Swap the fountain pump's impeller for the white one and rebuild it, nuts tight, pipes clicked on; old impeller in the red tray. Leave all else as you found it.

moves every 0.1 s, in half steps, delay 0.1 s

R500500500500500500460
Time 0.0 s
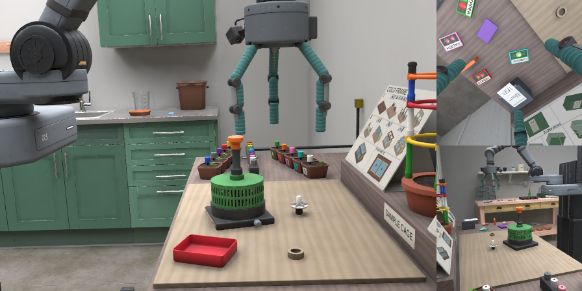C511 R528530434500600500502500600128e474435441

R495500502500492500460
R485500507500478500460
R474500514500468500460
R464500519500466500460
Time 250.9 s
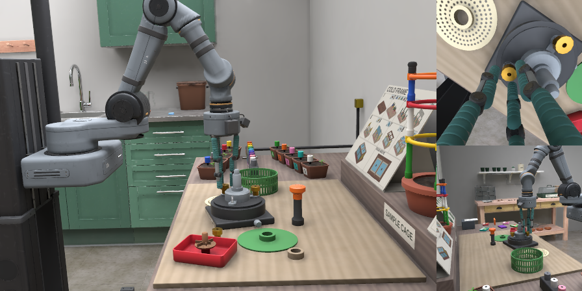C511 R504585561501600499600499502030e468465565

R500500500502392501500
R500500500500394500500
R500500500500394500500
R500500500500392500500
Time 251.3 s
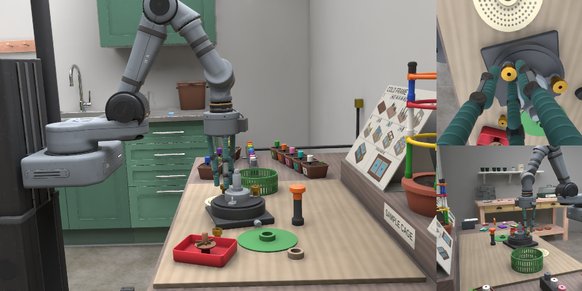C511 R505585561501600499568500574030e468465562

R498500499500392500500
R498500499500392500500
R500500500499392502500
R502500501499392502500
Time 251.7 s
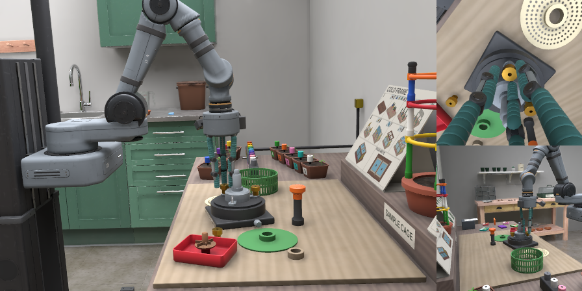C511 R504585561501600500492501600030e468464559

R500500500500392500500
R500500500502394501500
R500500500502394501500
R500500500500392500500
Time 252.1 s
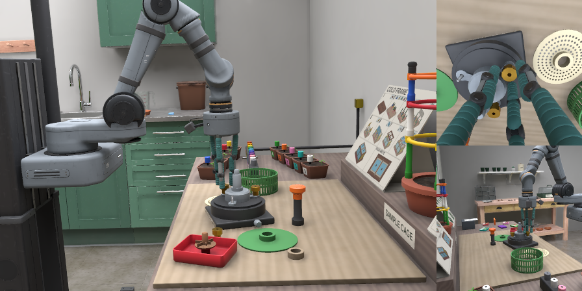C511 R504585561500600500423500563030e468465556

R500500500500392500500
R500498500500392500500
R500500500500392500500
R500500500500394500500
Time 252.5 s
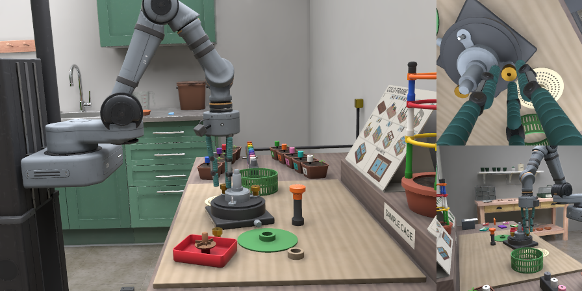C511 R504585561501600500401501487030e468465554

R500500500500392500500
R500500500500392500500
R500500500500392500500
R500500500500398500500
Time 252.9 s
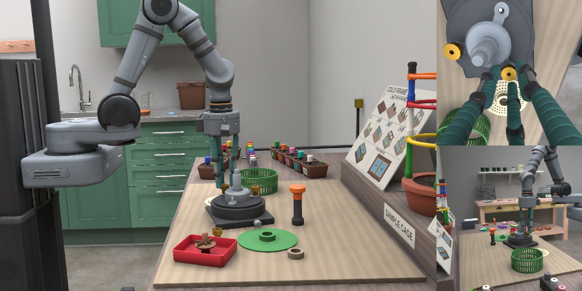C511 R504585561500600500442500419030e467466552

R500500500500422500500
R500500500500450500486
R500500500500476500500
R500502500
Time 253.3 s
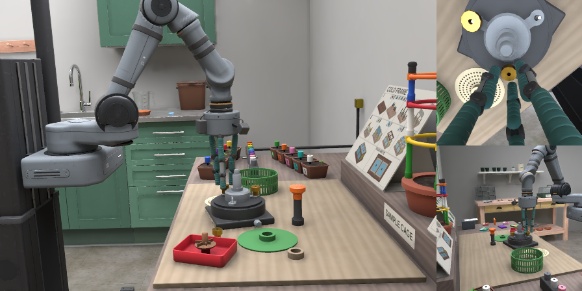C511 R504585561500600500489500401027e467466550

hold
hold
hold
hold
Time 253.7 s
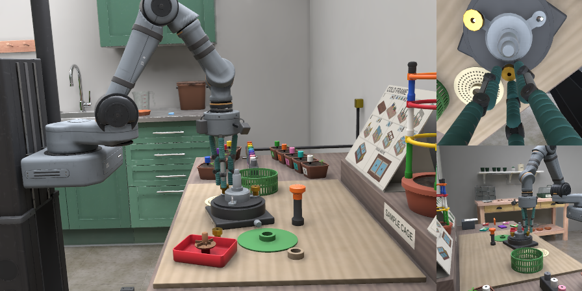C511 R504585561500600500490500400024e467466550

R500502500500544500500
R500502500500588500490
R500502500500604500500
R500502500500606500500
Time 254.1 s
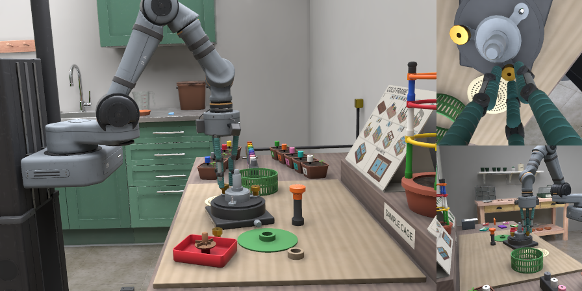C511 R504585561500600500451500413024e467466551

R500502500500606500500
R500502500500608500500
R500502500500606500500
R500502500500606500500
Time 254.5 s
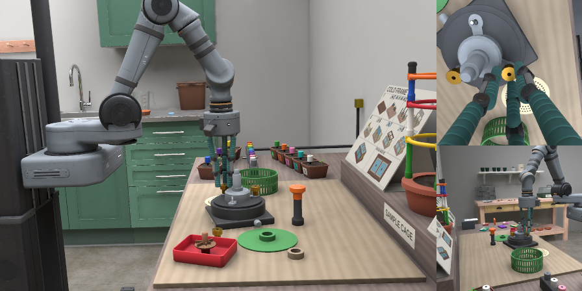C511 R504585561500600500404500474024e468466553

R500502500500606500500
R500502500500606500500
R500502500500606500500
R500502500501608498500
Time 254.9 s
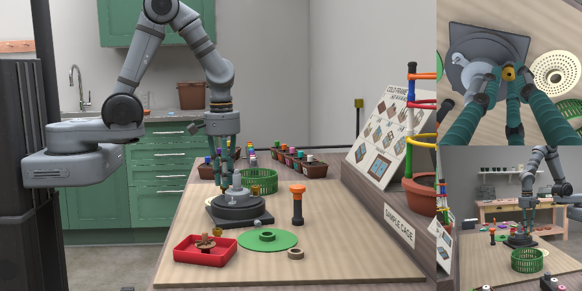C511 R504585561500600500413500550024e468465555

R500502500501606498500
R500502500500606500500
R500502500500606500500
R500502500501606498500
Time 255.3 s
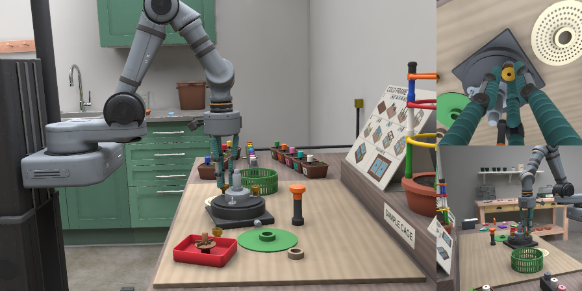C511 R504585561500600500475500597024e468465557

R500502500501606498500
R500502500500608500500
R500500500500608500500
R500500500501606498500
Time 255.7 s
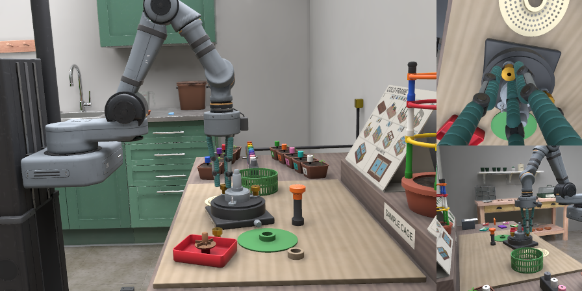C511 R504585561500600500551500586024e468465560

R500500500500604500500
R500500500500604500500
R500500500500606500500
R500500500500602500500
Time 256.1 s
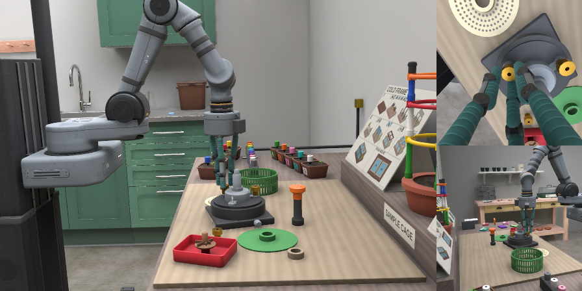C511 R504585561500600500597500523024e468465563

R500500500500580500500
R500500500500560500500
R500500500500550500500
R500500500500548500500
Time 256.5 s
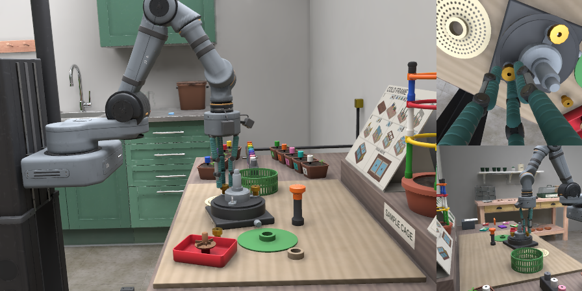C511 R504585561500600500595500468024e468465565

R500500500500550500500
R500500500500548500500
R500500500500536500500
R500500500500526500500
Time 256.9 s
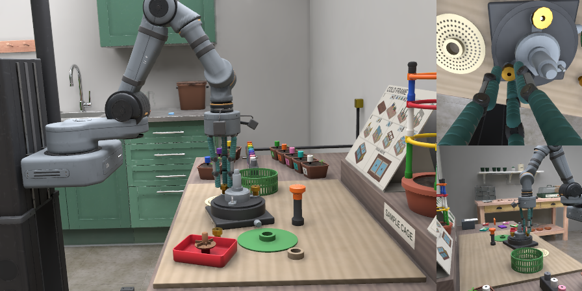C511 R504585561500600500579500438024e468465566

R500500500500490500500
hold
hold
hold
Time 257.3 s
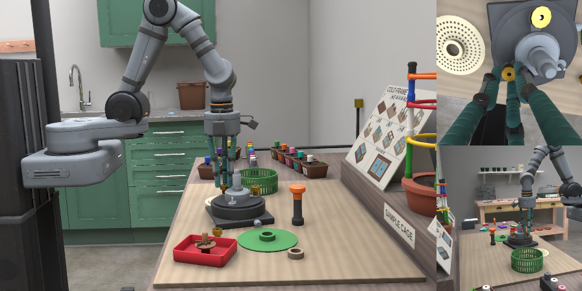C511 R504585561500600500579500439023e468465566

hold
R500500500500496500510
R500500500500496500507
R500500500500498500500
hold
R500492500500492500500
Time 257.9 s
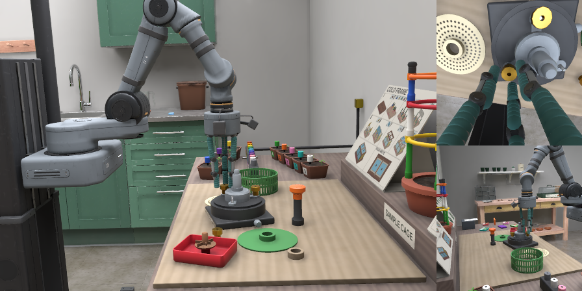C511 R504585561500600500580500440031e468465566

R498480499500478500500
R493474491500470500500
R482482479500466500500
R475494457500466500500
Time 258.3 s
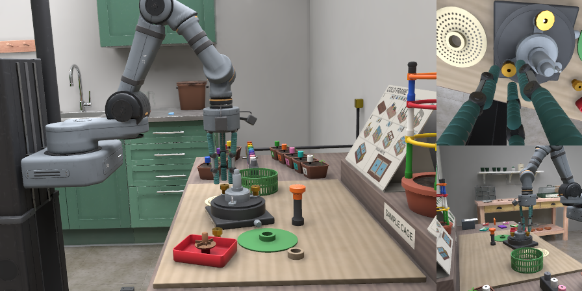C511 R504582561500600500587500451031e465464565

R469506434500466500500
R471514415500468500503
R476522406500468500500
R486528404500466500500
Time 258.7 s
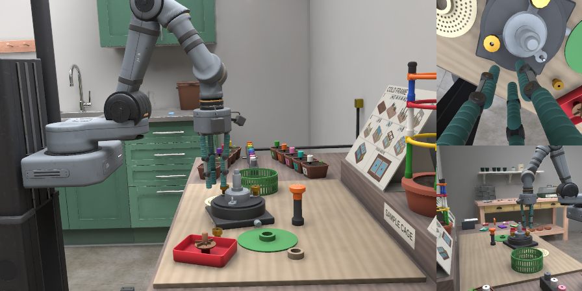C511 R498582547501600500597499475031e461462557

R494532404499466502500
R501534407499466502500
R511538410500466500500
R515538427499466497500
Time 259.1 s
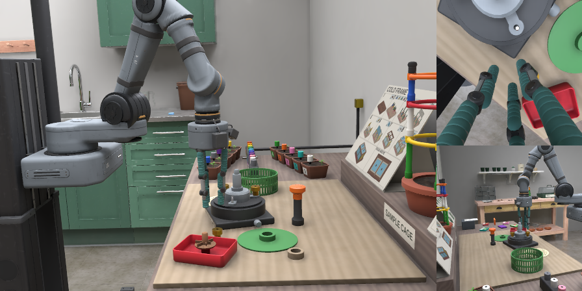C511 R496589527500600500600500500034e467466540

R517534451499466497500
R513522477498474499500
R507510492
hold
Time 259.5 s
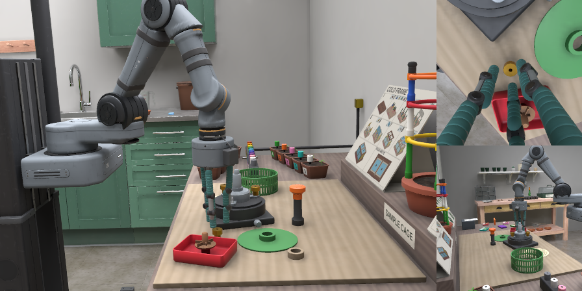C511 R499596515500600501597500524034e474471529

hold
R500512500
R500526500500502500500
R500530500500504500500
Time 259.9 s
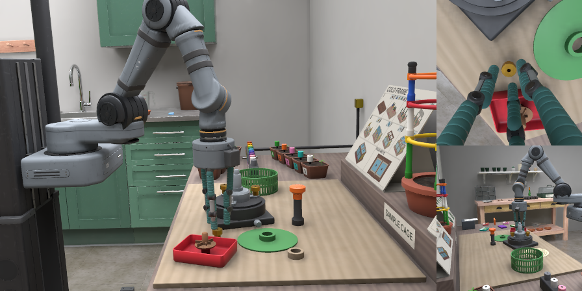C511 R499597515500600500597500525034e475472529

R500526500501504498486
R497516501
R498508499
R500502500
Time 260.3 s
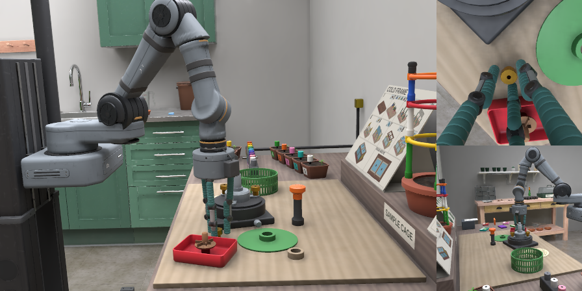C511 R499603515501600500597499523030e478475526

hold
hold
hold
hold
R500486500500484500500
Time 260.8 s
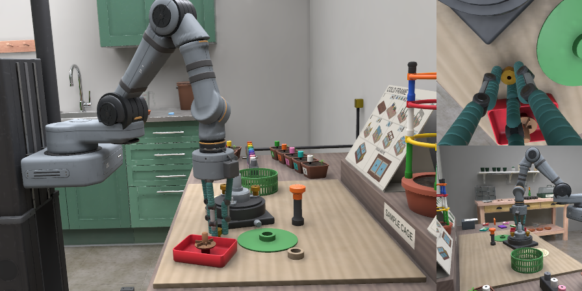C511 R499603515501600500597499523024e479475526

R501470503500468500500
R504452512499462502500
R509440522499462502500
R516438538500460500500
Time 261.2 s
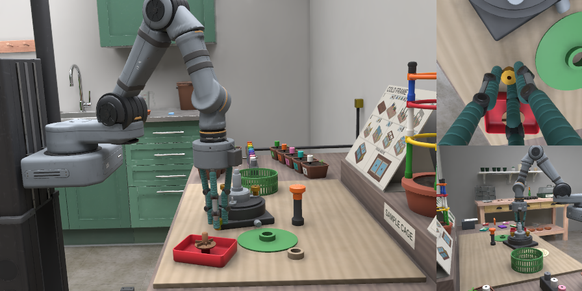C511 R500595516501600500590499544024e475471529

R520442550500460500500
R524448557500462500500
R527454561500462500500
R527464561502462501500
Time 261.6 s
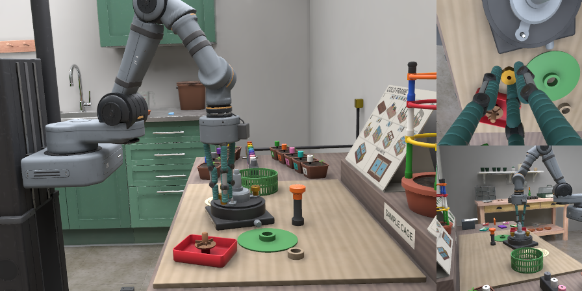C511 R504583527501600499573500568024e467465539

R524472557502462501500
R518484545500462500500
R513494530500456500500
R507500515500432500500
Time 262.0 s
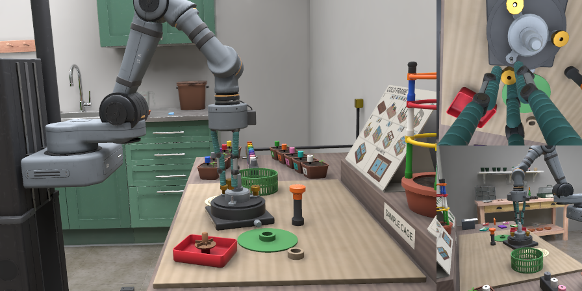C511 R509578538501600499550500587024e466464546

R503500503500408500500
R501500498502396501500
R498500499502396501500
R500500500500394500500
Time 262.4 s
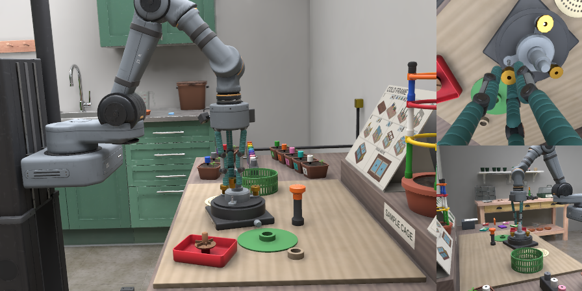C511 R510578539500600500483500599024e466464545

R500500500500400500500
R500500500500438500500
hold
hold
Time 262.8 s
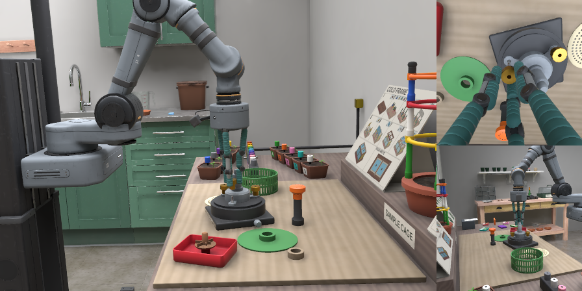C511 R510578539501600500432500573024e466465543

R500500500500500500500
hold
R500502500
R498510499
R498520499
